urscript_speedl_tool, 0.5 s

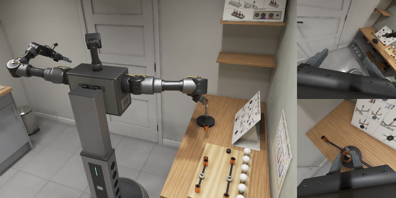R 385 970 1596, 58 74 34, 51 0 -86, 30. L -711 667 1875, 76 56 34, 49 -13 -86, 110. Base. Camera 1186, -3 50 87, 100 5 0

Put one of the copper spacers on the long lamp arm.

speedl(in_tool([0.035, 0.003, 0.034, 0.00, 0.00, 0.00]), a=5) # right
rq_move(206) # right
speedl(in_tool([0.000, 0.000, 0.000, 0.00, 0.00, 0.00]), a=5) # left
rq_move(0) # left
set_base([0.000, 0.000, 0.000])
